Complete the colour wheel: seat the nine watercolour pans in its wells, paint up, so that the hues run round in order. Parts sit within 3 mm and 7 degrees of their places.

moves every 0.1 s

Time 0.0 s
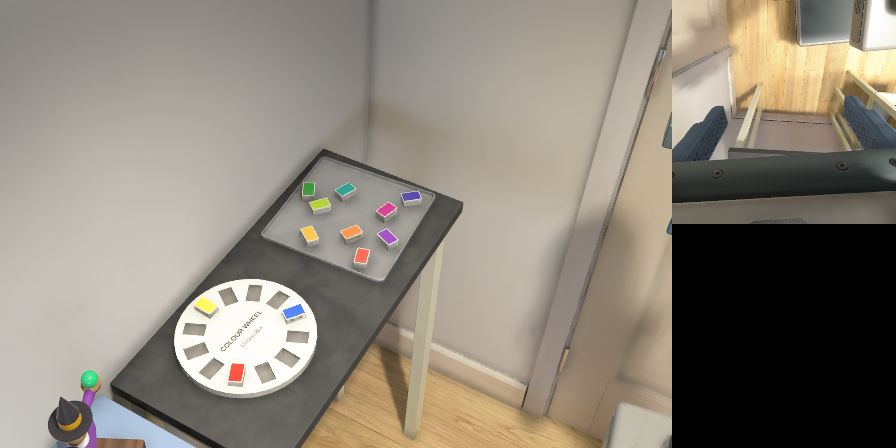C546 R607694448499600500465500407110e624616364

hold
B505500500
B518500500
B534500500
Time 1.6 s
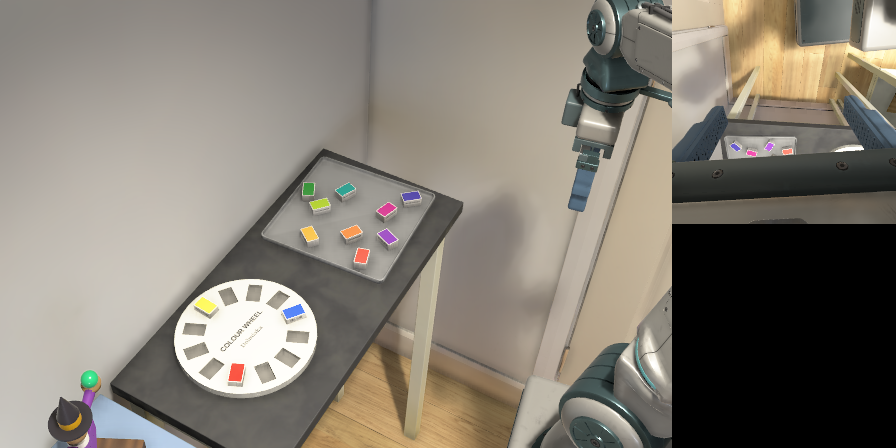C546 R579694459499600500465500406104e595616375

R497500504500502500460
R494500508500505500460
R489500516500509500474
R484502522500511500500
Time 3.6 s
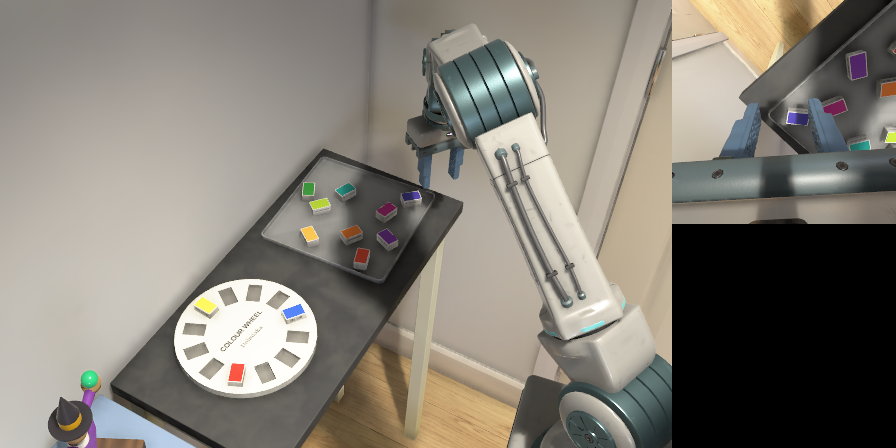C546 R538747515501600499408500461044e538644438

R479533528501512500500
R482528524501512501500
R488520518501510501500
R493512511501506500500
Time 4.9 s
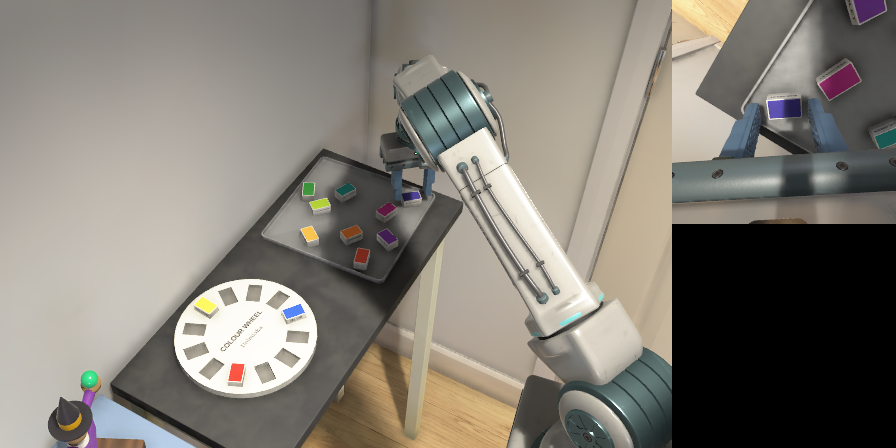C546 R529766526500600499402500478044e531664450

hold
R500502499
hold
R500500500501500500486
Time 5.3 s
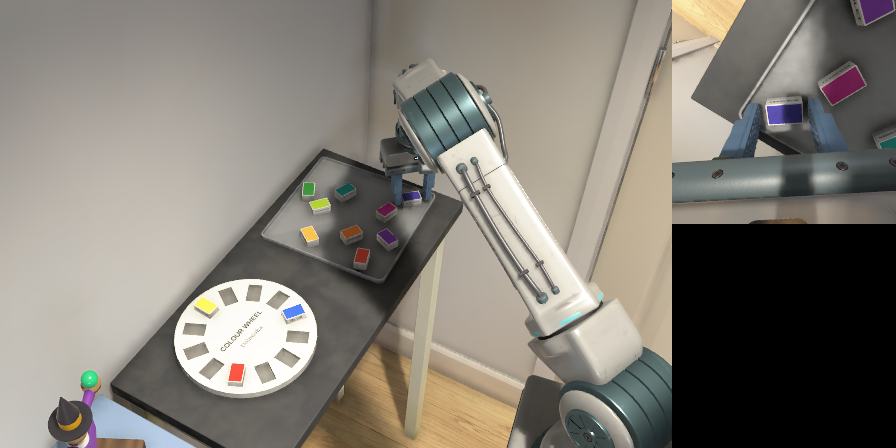C546 R529767526500600500403500478044e531664451

hold
hold
hold
hold
R500500500500501500497
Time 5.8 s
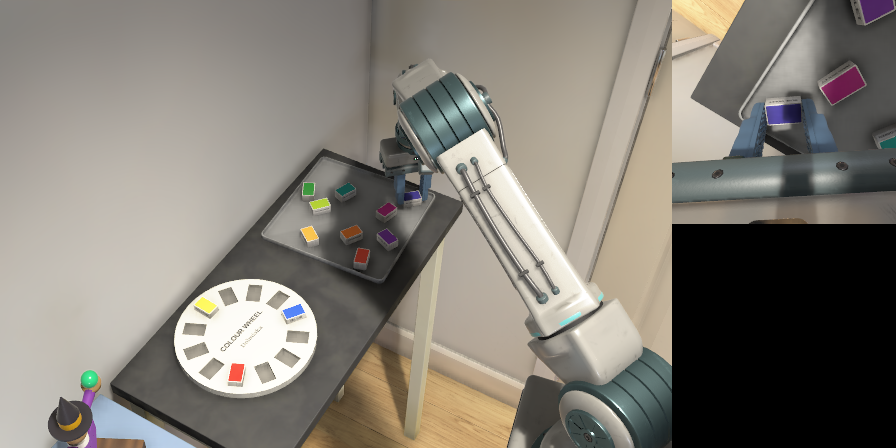C546 R529767526500600500402500478032e531664451

hold
hold
R500492500
R499484498
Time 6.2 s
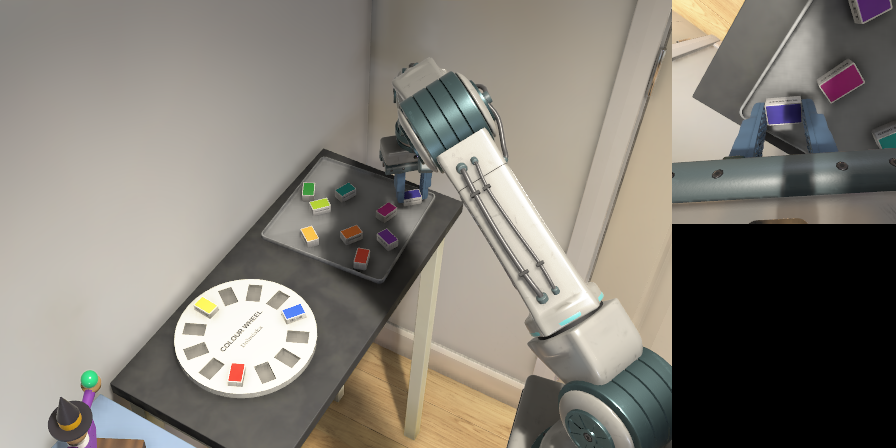C546 R529765526500600500402500479032e531664450

R495481492500501500500
R490483484500502500500
R483486473500504500500
R477488463500505500500
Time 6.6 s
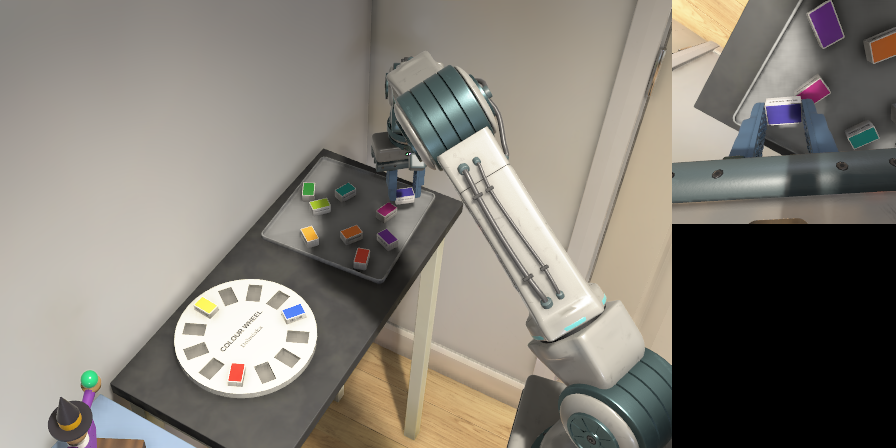C546 R524759517500600501402500483032e529657444

R472492455500505500500
R470496452500505500500
R469498450500505500500e483484462
R469499450499505500500
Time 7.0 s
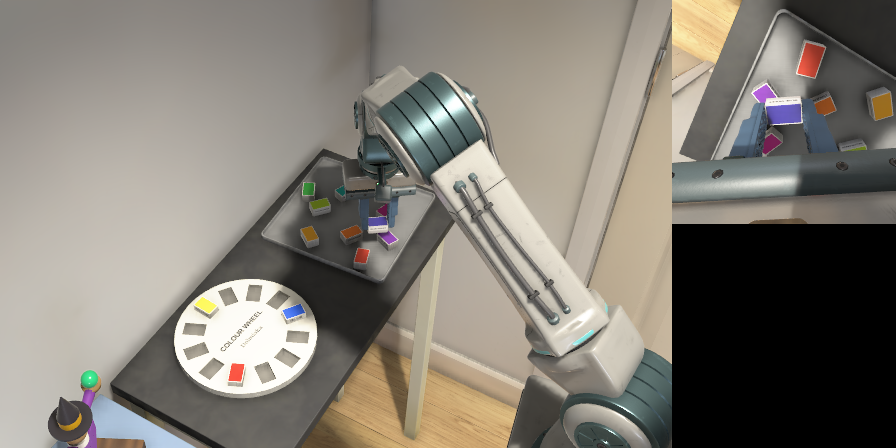C546 R512757497500600501401500490032e523648429

R469499450499505500500
R470500451500505500500
R469499451500505500500
R469500450500505500500
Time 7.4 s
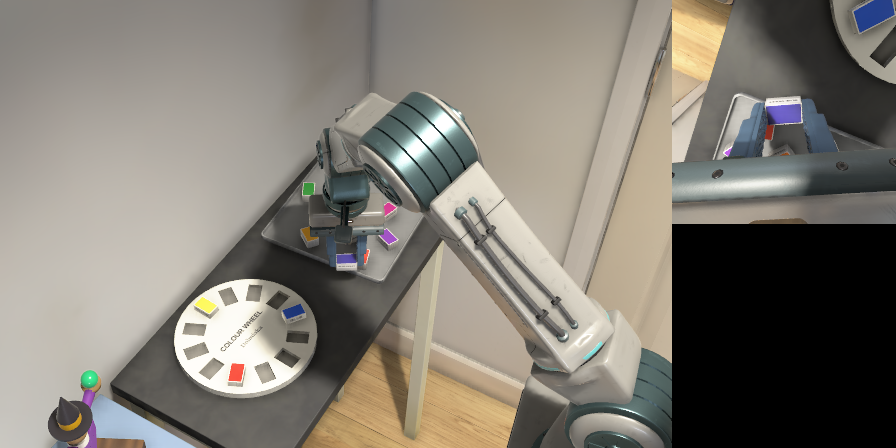C546 R500757478500600500400500496032e518643413

R469502450500505500500
R470504451500505500500
R472505455500505500500
R475506461500505500500
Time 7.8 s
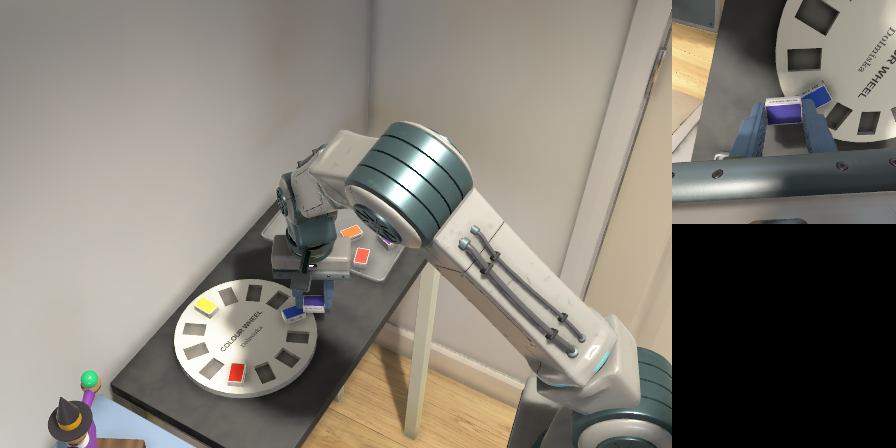C546 R487759455500600501400500505032e515641399

R482505472499504500500
R489503483e495502488
R496501493500501501500
hold
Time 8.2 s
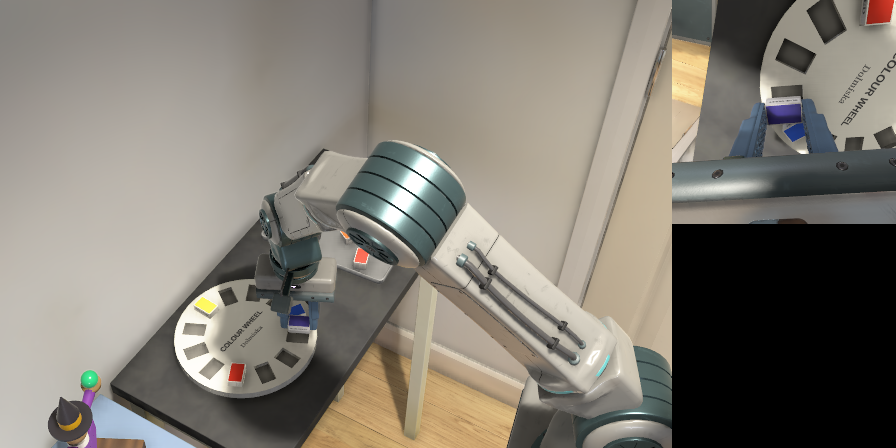C546 R483760449500600500400500508032e513642393

hold
R500500501
hold
R498503499499500499500
R497505498
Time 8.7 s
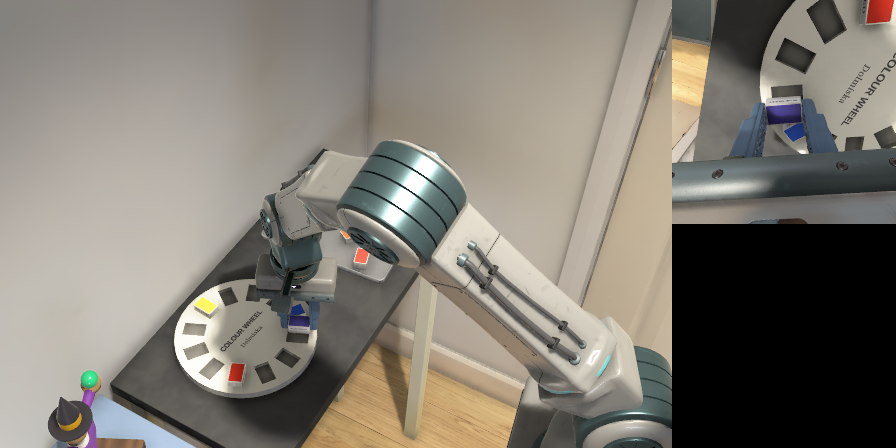C546 R483761449500600500400500508032e513642394

R497508498
R499509499500501500500
R500509500
R500508500
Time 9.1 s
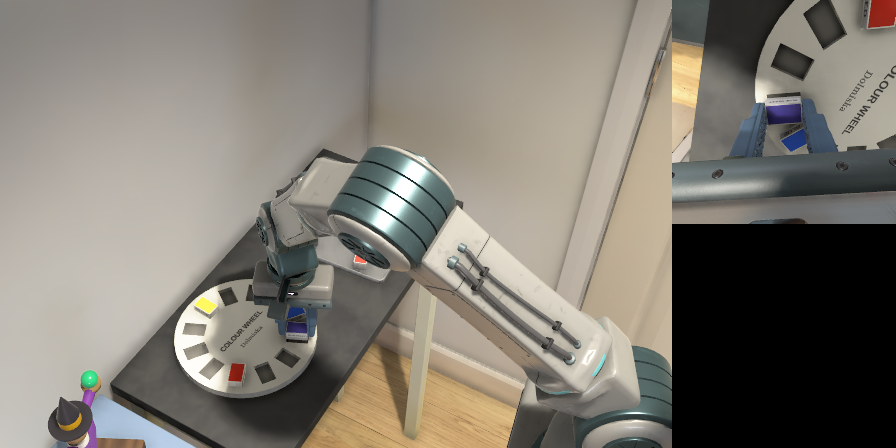C546 R482764448501600499400501509032e511644394

R500507500
R500507500500500500510
hold
hold
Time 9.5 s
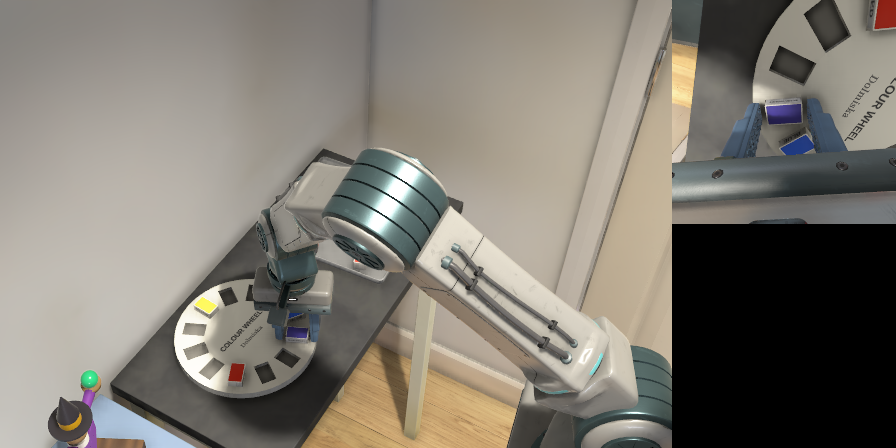C546 R482767448501600499400501509042e509646395

hold
hold
hold
R500492500
R501484501500499500500
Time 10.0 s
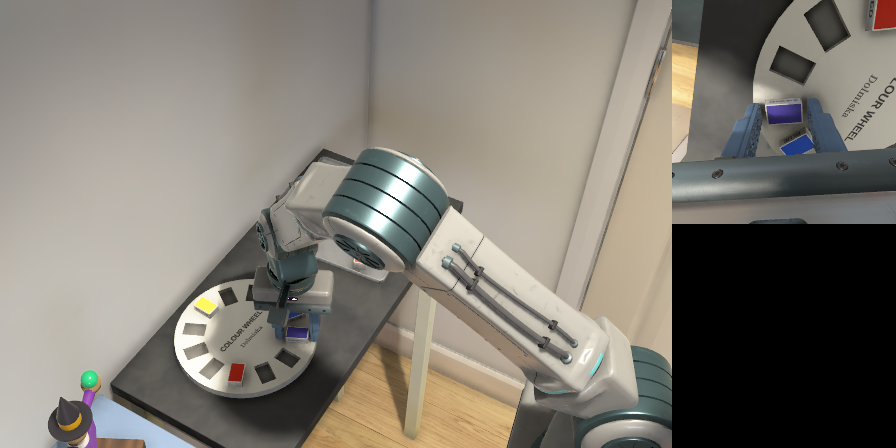C546 R482766448501600499400501509042e510645395

R505481507500496500500
R511484515500492500492
R519487526500488500500
R526489535500485500500
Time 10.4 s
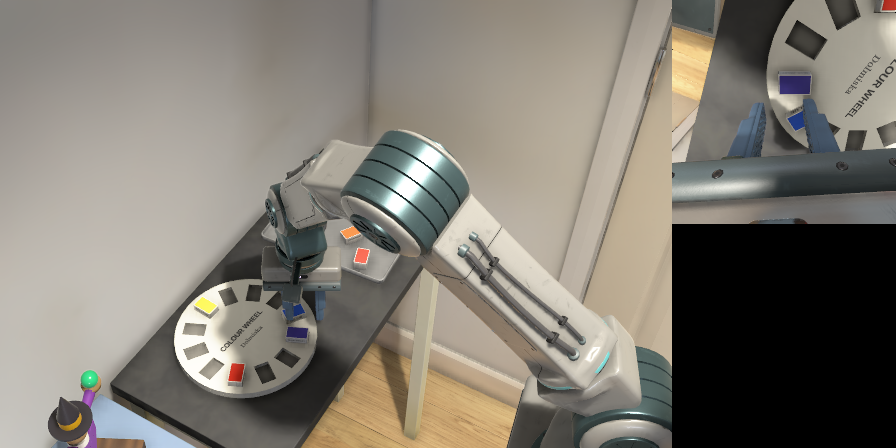C546 R486759454501600500400501498034e515641398

R531493543500484500500
R533497546500484500500e511501533
R533499547500484500500e510504534
R534500546500484500500e511506535
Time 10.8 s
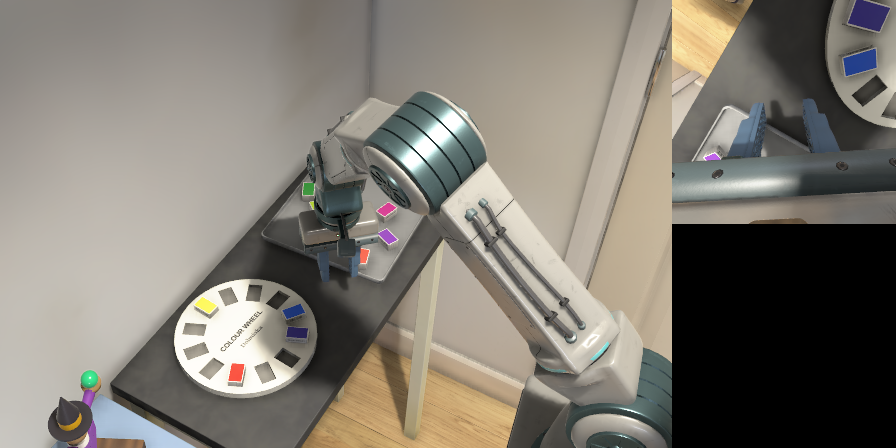C546 R499757473500600500403500475034e520641411

R535503546500484500500
R534505546500484500500
R530507542500485500500
R527508536500485500500
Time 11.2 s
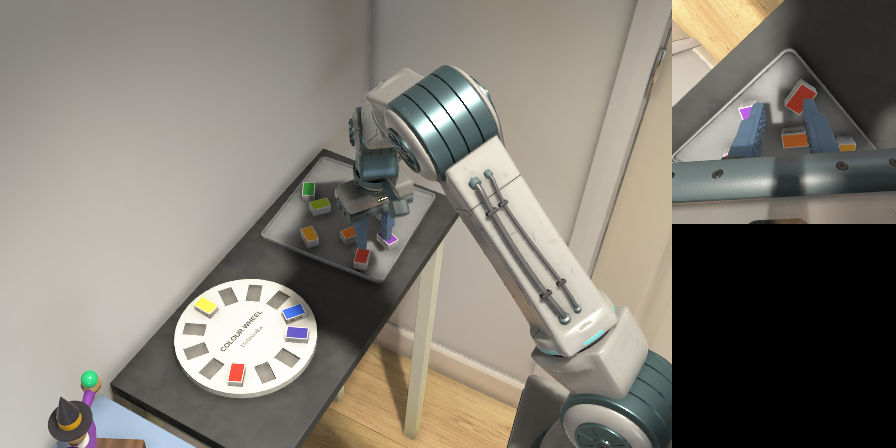C546 R512758490500600500410500456034e526644427

R519507526500488500500
R512505516500492500500
R505502507500496500500
hold
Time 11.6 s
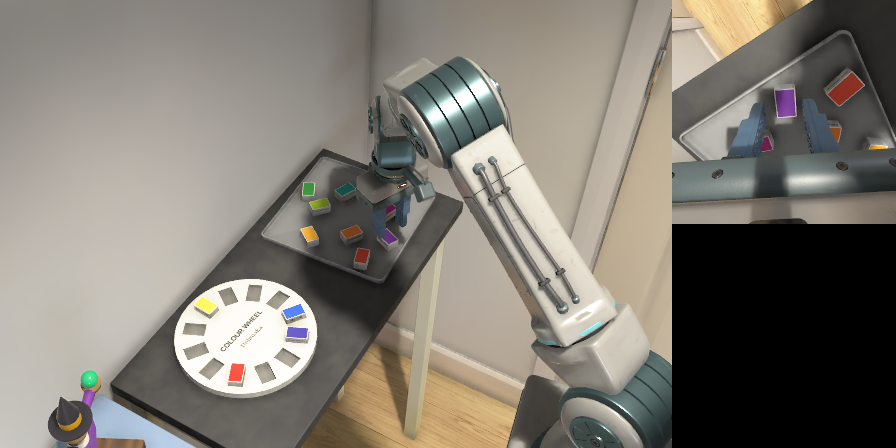C546 R519761500500600499418500442034e529647434

hold
hold
hold
R498508501
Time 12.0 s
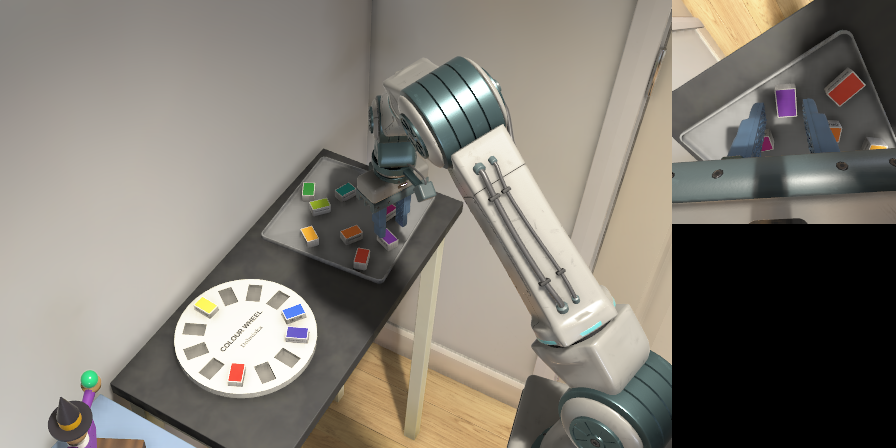C546 R519761500500600500418500442034e529647434

R497517501
R497519501
R499513500501500500500
R500506499
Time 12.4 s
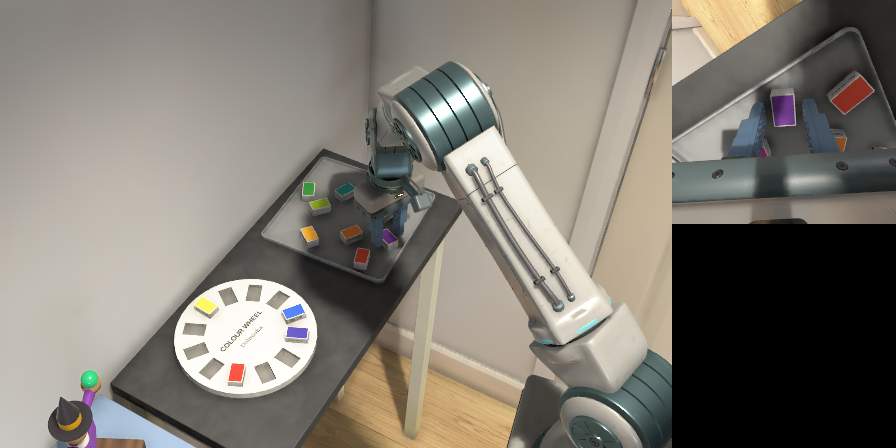C546 R518767501500600500418500442034e527651437

hold
hold
R500500500500500500484
hold
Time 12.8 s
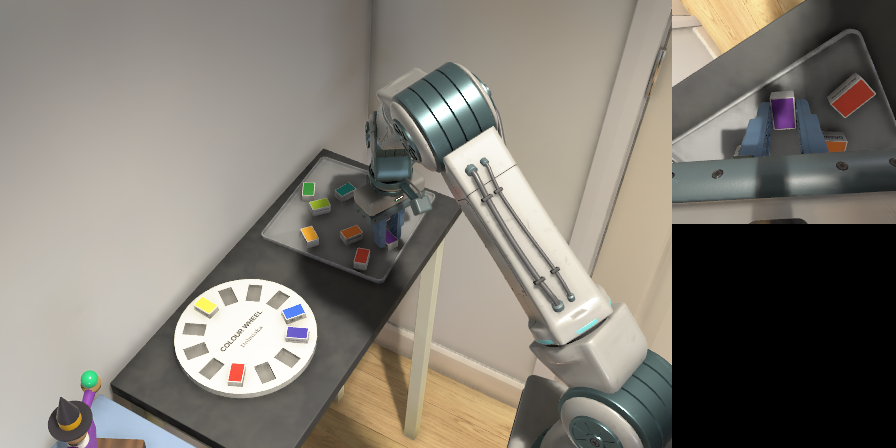C546 R518768501500600500418500442021e527651437

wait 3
R500500501500500500497
hold
R500500500
hold
R500499500
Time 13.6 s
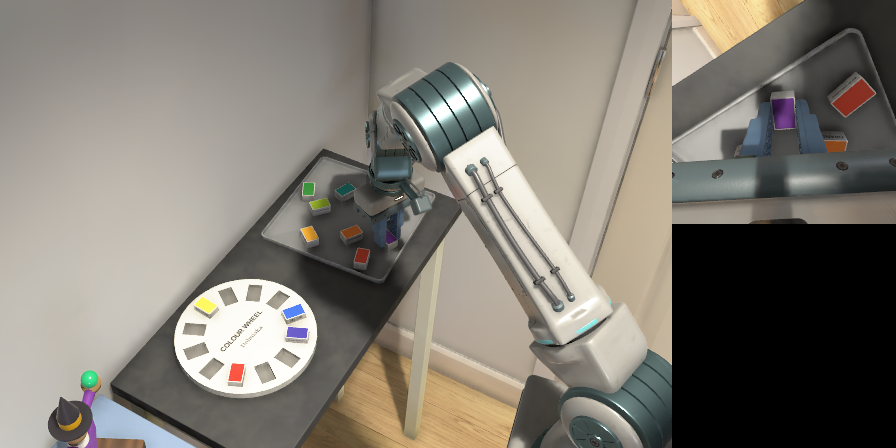C546 R518768501500600500418500442021e527651437

R500492500
R499484499
R495481493500498500500
R490483485500496500500
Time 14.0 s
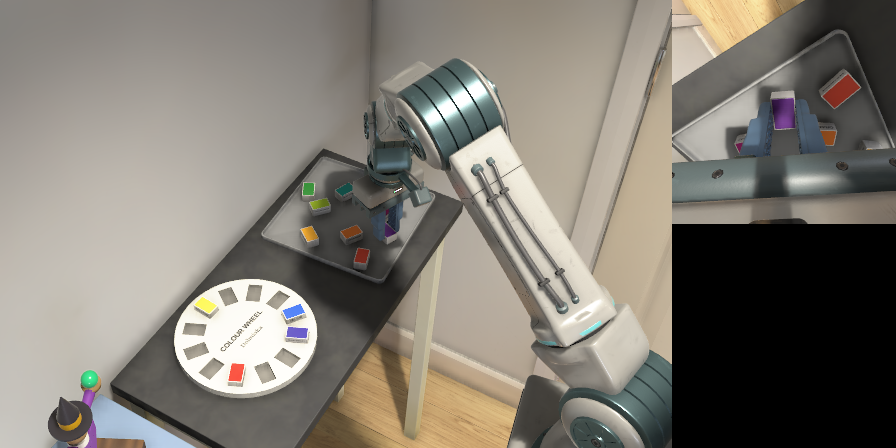C546 R517762500500600500419500441021e528648434

R483486474500495500500
R477489465500494500500
R472493458500494500500
R470496454499493500500e491489468
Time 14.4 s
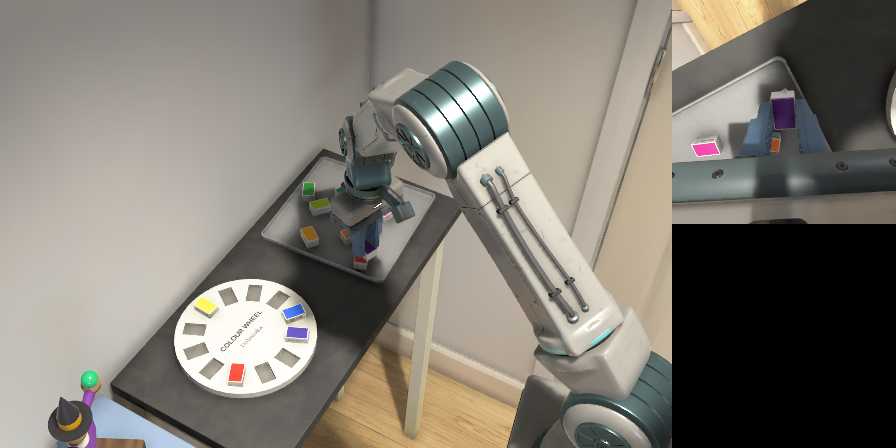C546 R507758483500600501425500434021e527641424

R470498453499493500500e490491468
R470499453500493500500e492491470
R470500454500493500500e494492473
R469501454500494500500
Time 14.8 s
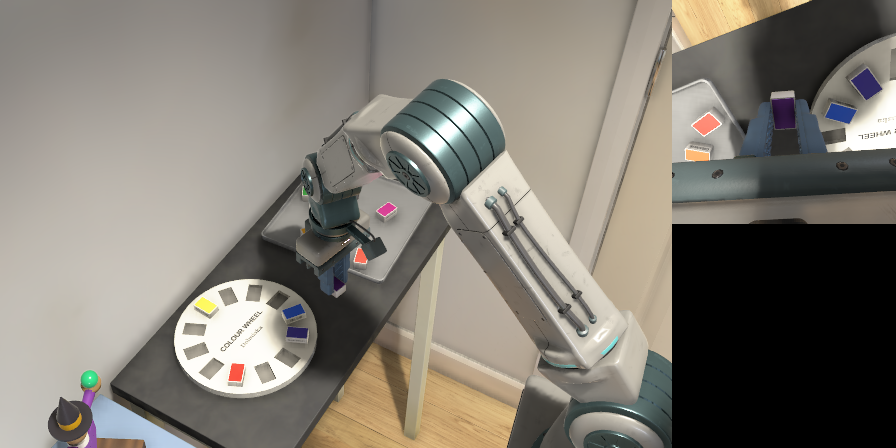C546 R494757464500600500432500427021e524637411

R469502453500494500500
R470503454500493500500
R473505458499493500500
R476506463499494500500
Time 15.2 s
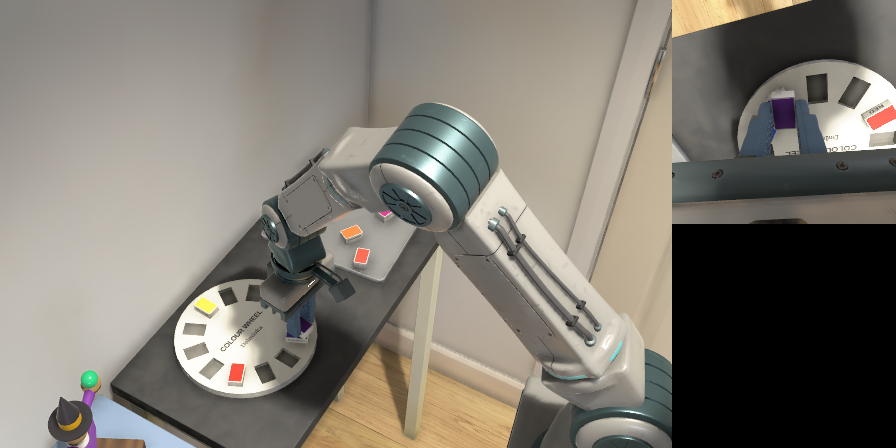C546 R482759445500600500439500420021e521636400

R483505474500495500500
R489504484500496500500
R496502493
hold
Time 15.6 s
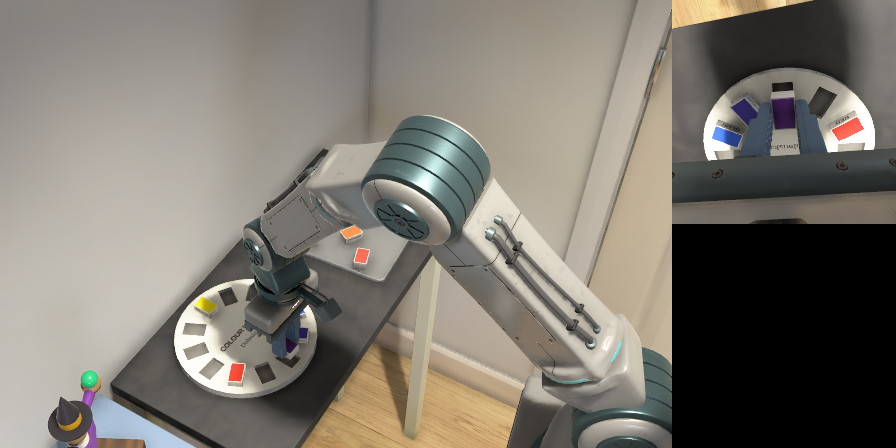C546 R479760439500600500443500418021e519637397

hold
hold
R500506500
R501511500
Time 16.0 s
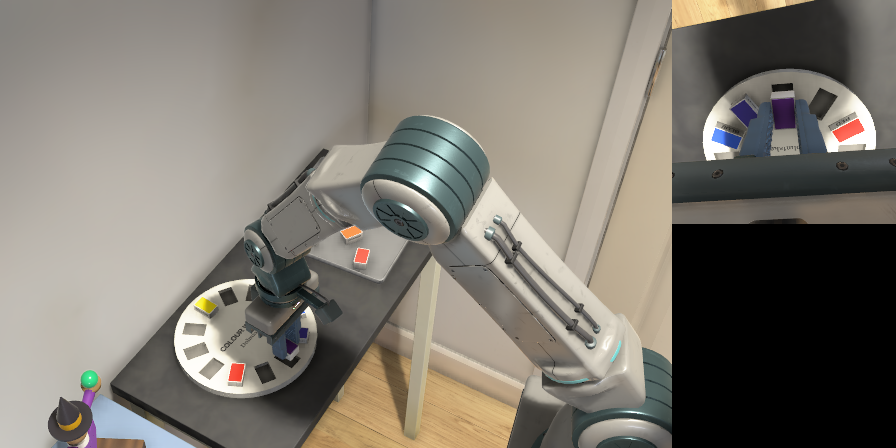C546 R479762439500600500443500418021e518637397

R501513500
R500510501
R500508500
R500507500500500500508
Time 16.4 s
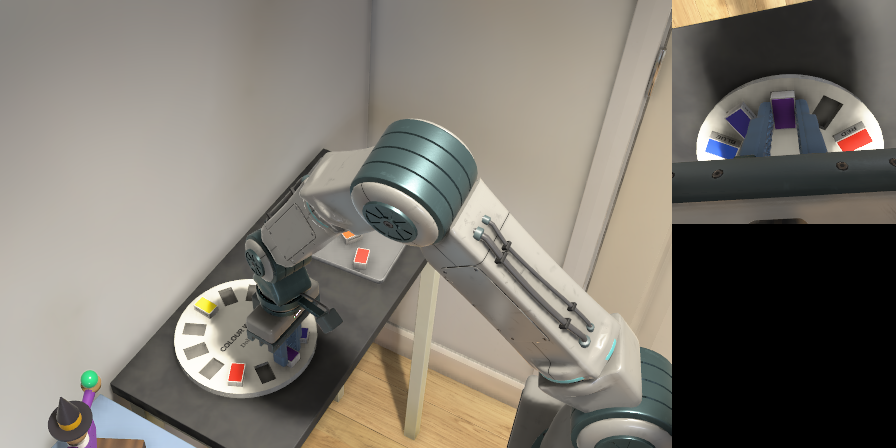C546 R479766439500600500443500418021e516640399

hold
hold
hold
hold
hold
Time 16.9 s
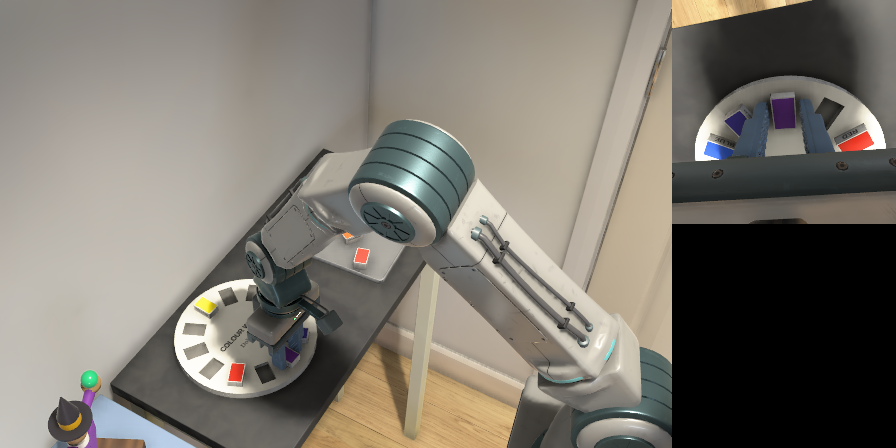C546 R479767439500600500443500418029e516640399

R500492500
R501484502
R505481508500501500500
R509484516500502500518
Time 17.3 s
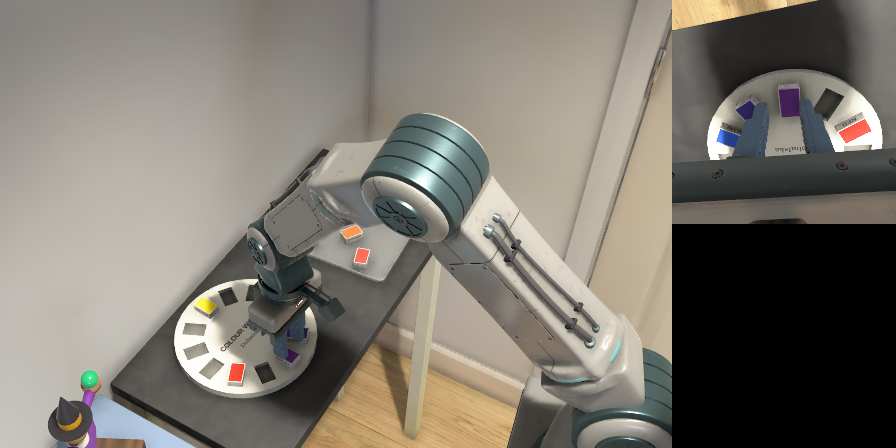C546 R480761441500600500442500418029e518638398

R515487528500503500500
R520490539500503500500
R525493547500503500500
R527496550500503500500e504505525
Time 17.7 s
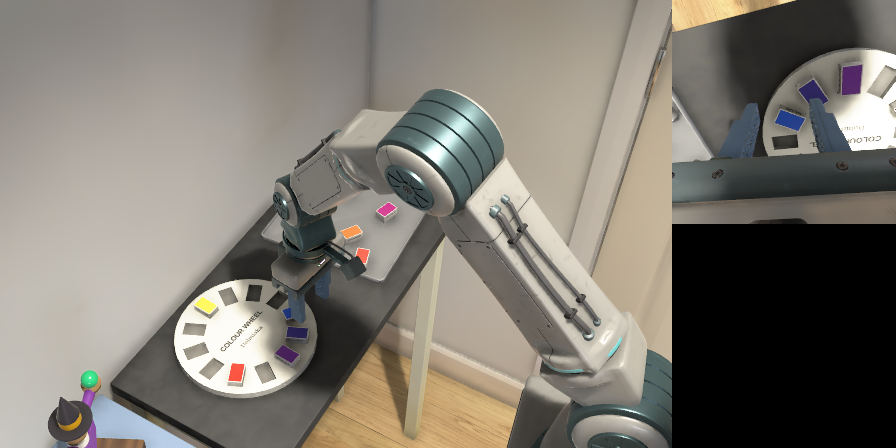C546 R489757458500600500439500421047e522636405

R527498550500503500500
R526500550500503499500
R527501551500503499500
R527501551500503500500
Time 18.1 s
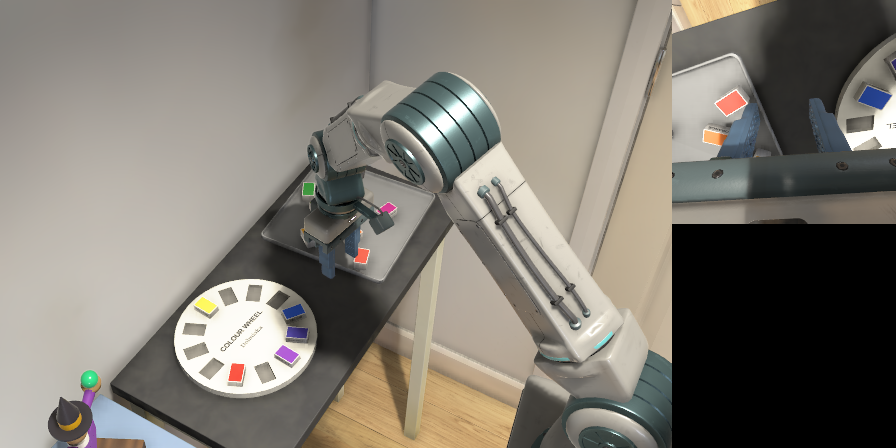C546 R499757479501600500435500424047e524640417

R527500550501503500500
R528500550501503500500
R527503550500503500500
R526505550500503500500
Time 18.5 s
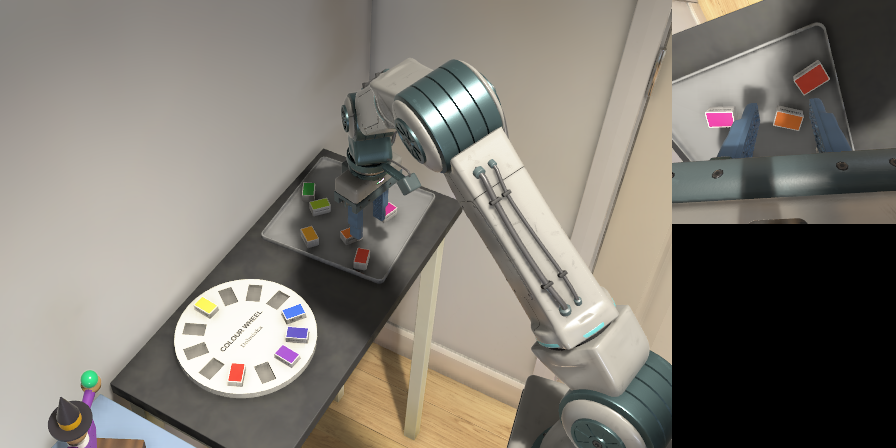C546 R511757501500600500432500427047e528646431

R524508546500503500500
R521508539501503500500e505521527
R515507528501502500500e503517519
R509504517500502500500e502511512
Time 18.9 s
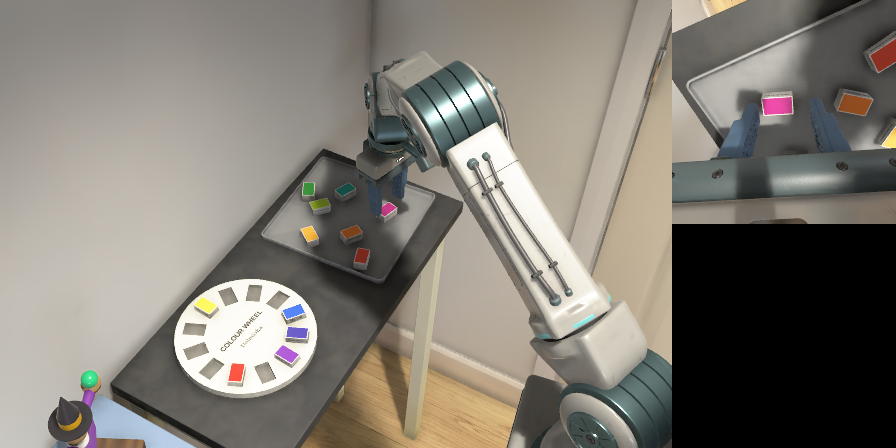C546 R518760516500600500429500429047e530654443

R504502508
hold
hold
hold
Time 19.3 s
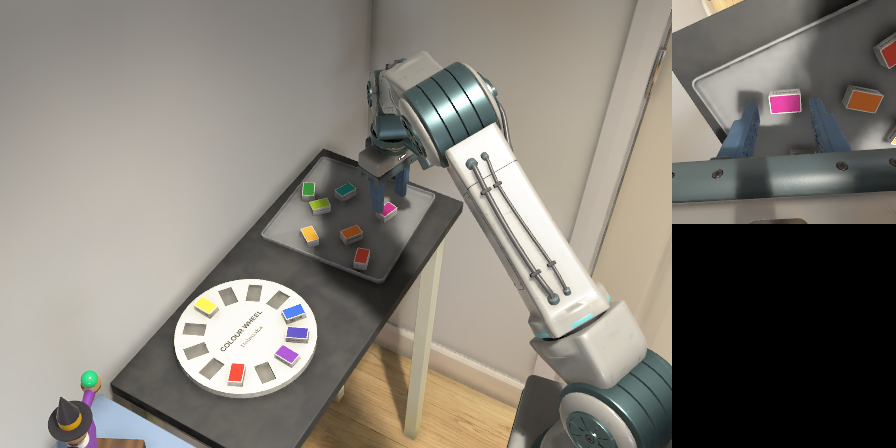C546 R519761517500600500429500430047e530656444

hold
hold
R499508500
R498516501
R498517501
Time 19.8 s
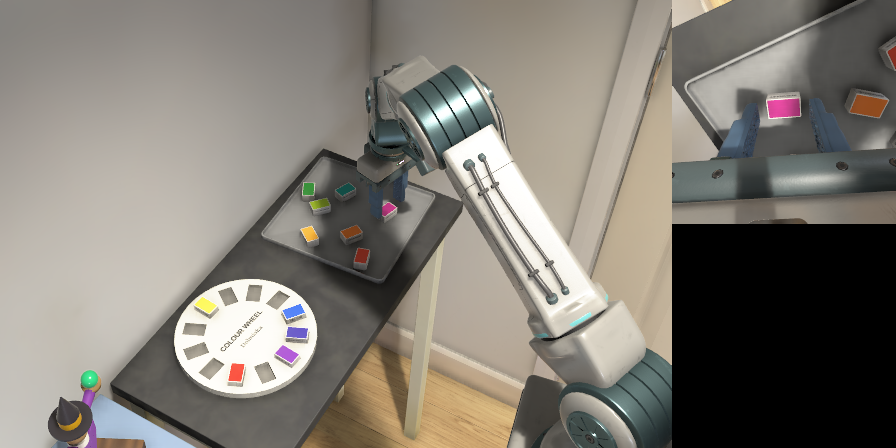C546 R518765517500600500429500430047e530658445

R499513501
hold
R500503500
hold
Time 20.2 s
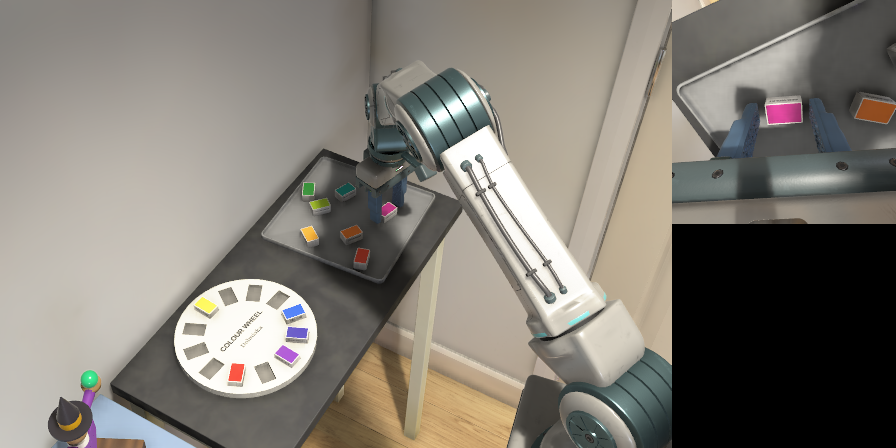C546 R518767517500600500429500430047e529660447

R500500500500500500484
hold
hold
R500500499500500500497
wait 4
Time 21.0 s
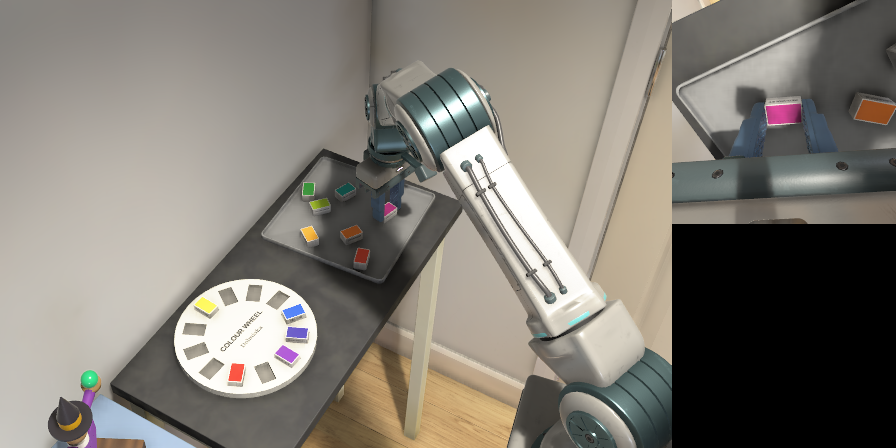C546 R518767517500600500429500430032e529660446

R500492500
R499484499500499500500
R495481493500495501500
R491483485500491500500
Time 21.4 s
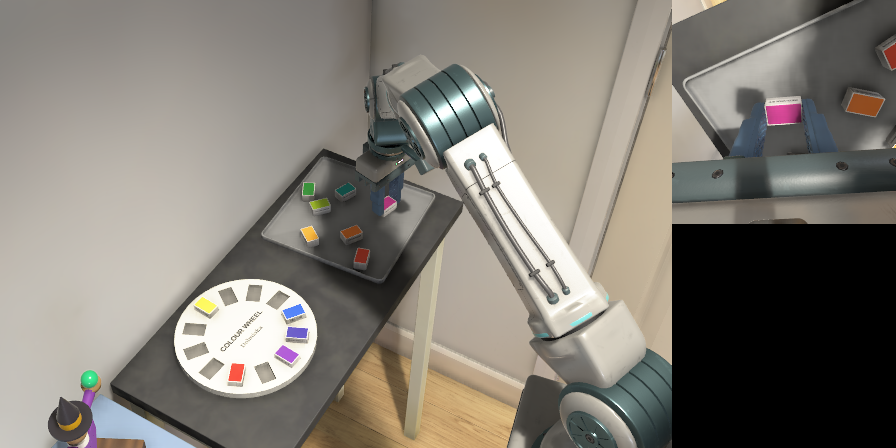C546 R517762516500600500431500428032e530656444

R485486473500486500500
R478489463500483500500
R475492456500482500500
R473496453500481500500
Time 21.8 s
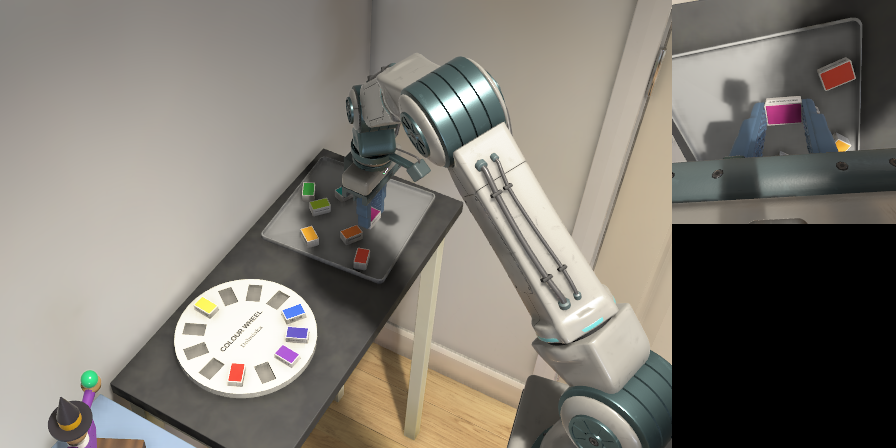C546 R509758502500600500449500414032e529647435

R472498452500481500500
R472499451500482500500e493486472
R472500451499482500500e493488472
R473500451499481500500
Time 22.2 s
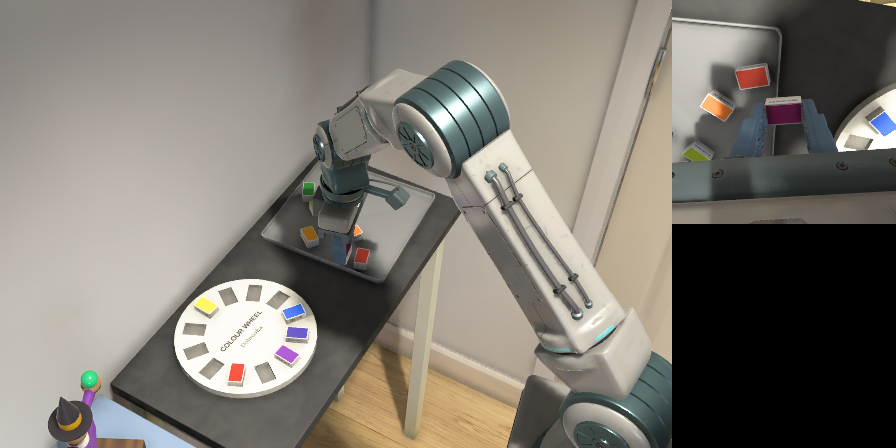C546 R498757481500600500474500403032e527641423

R473500452500481500500
R472499452500482500500
R472500452499482500500
R472501452499482500500
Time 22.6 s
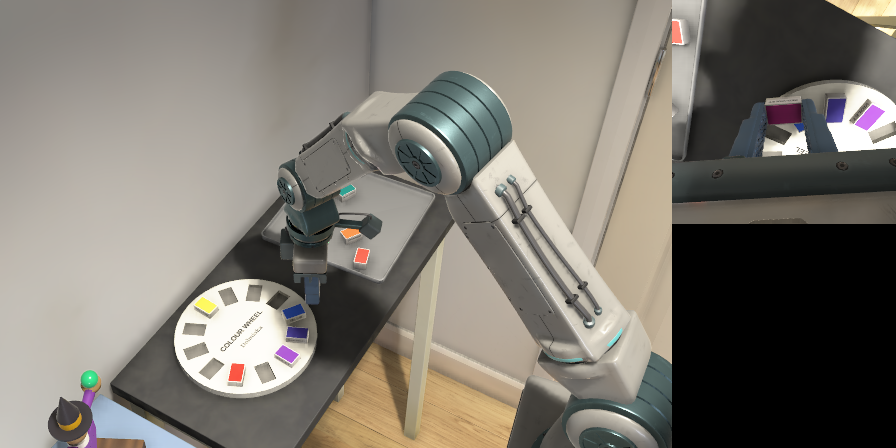C546 R486757460500600500501500400032e525637413

R472502452500481500500
R473503452500481500500
R475505455500482500500
R478506462499483500500
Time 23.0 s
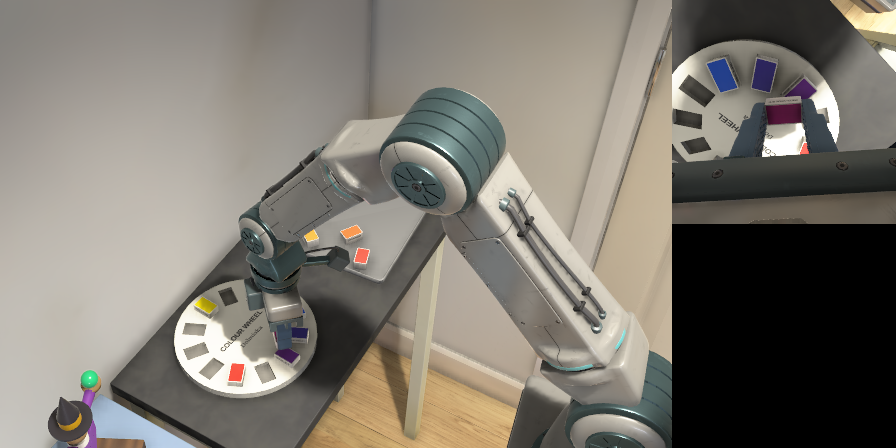C546 R476759441500600500528500404032e523636405

R485505473499486500500
R491503483500490500500
R496501493500495500500
R498501497
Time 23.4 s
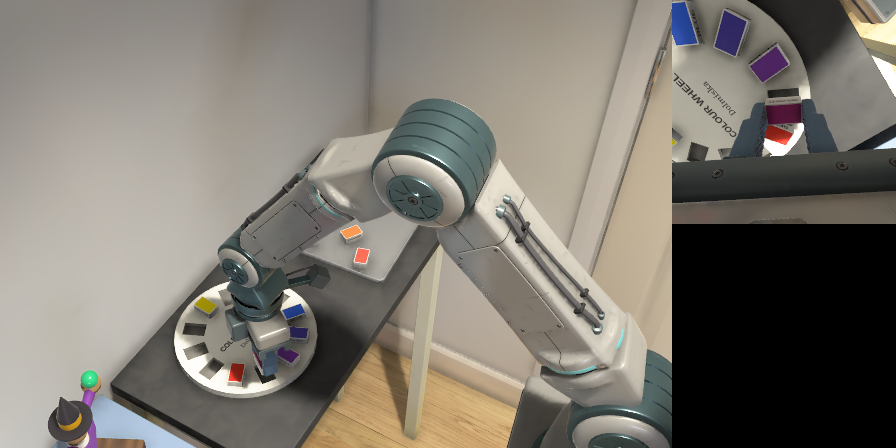C546 R471760432500600500543500410032e521637402

hold
hold
R500505501
R500511502501500500500
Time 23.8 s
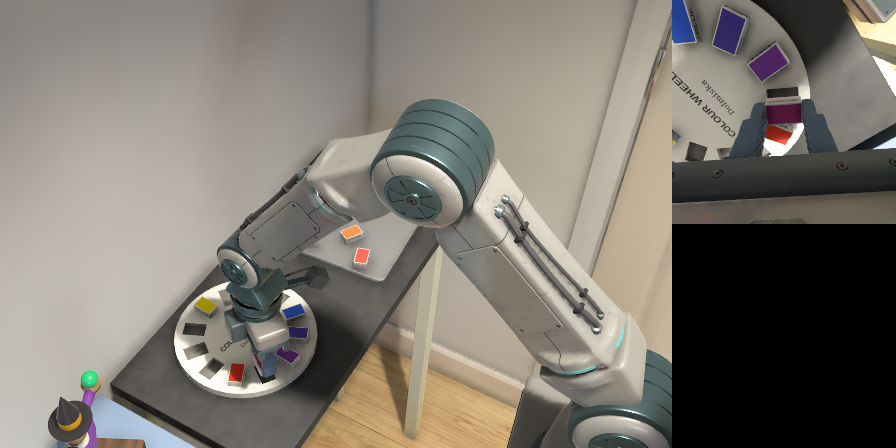C546 R471761432500600500543500410032e520637403

R500513501
R501511500
R501508500
R500507501500500500510
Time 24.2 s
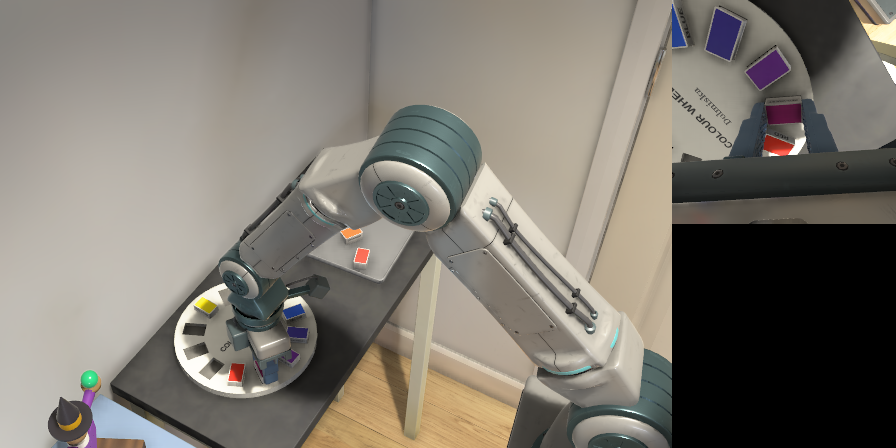C546 R471766433500600501543501410032e518640404

R500504500
hold
hold
hold
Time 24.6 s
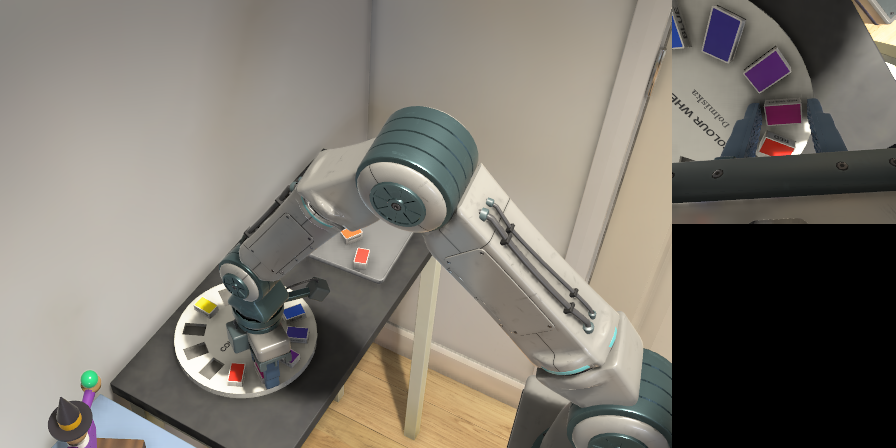C546 R471767432500600501543501410042e517640404

hold
R500492500
R501484501500501500500
R504482507500503500500
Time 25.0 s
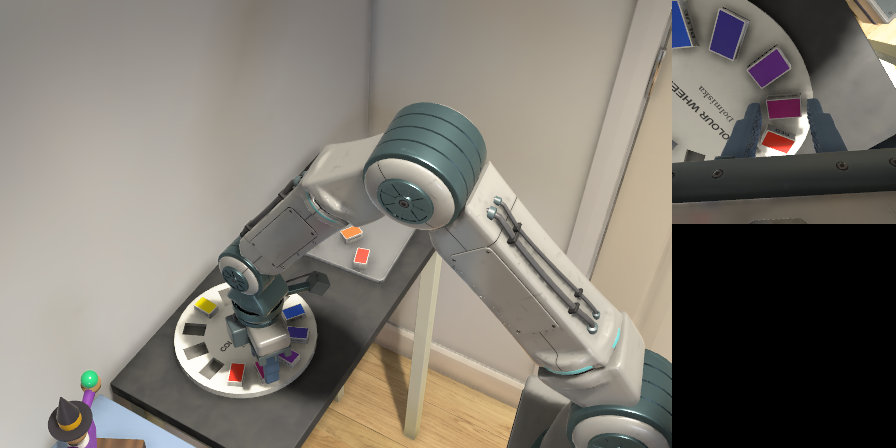C546 R471763433500600501542501409042e519639403

R509484514500506500504e509492498
R515487524500510500500
R522489532500512500500
R527493539500513500500
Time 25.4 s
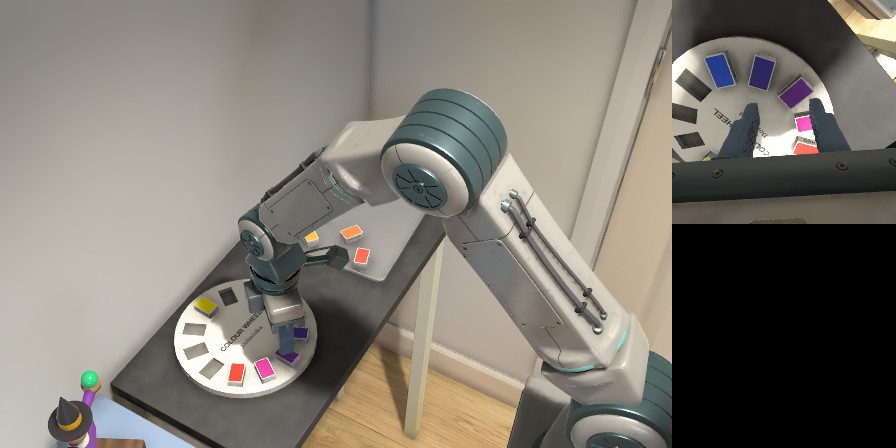C546 R478757444500600501528501404046e523636405

R528496543500512500500
R528498543500512500500
R529500543500513500500
R529500543500513500500
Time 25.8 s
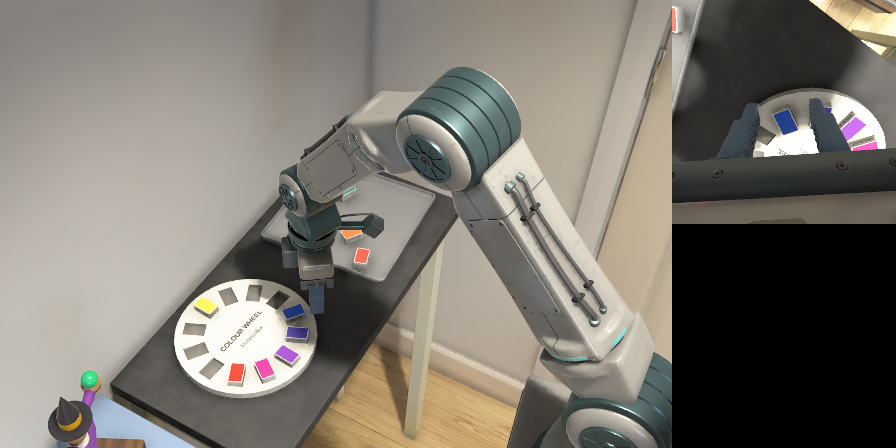C546 R490757462500600500510500400046e527636413

R529501543500512500500
R529502543500512500500
R528504543500513500500
R526507539500513500500
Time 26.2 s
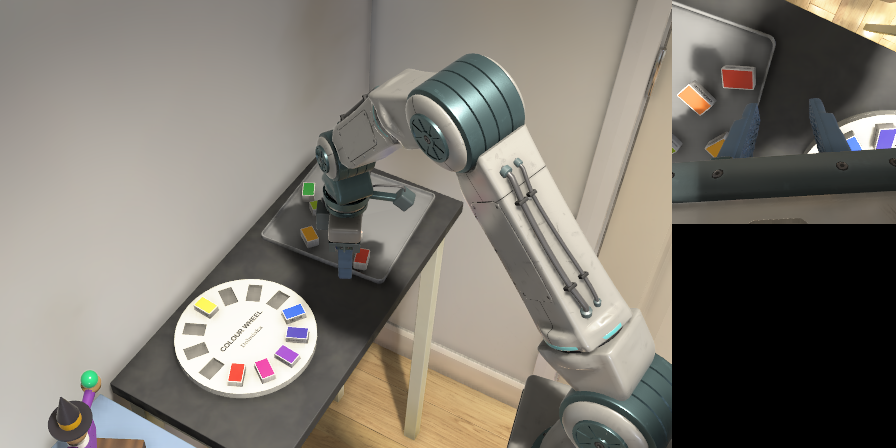C546 R502758480500600500491500400046e530639423

R522508533500512500500e500512519
R516506524501509500500
R510504515501506500500
R505502506500504500500
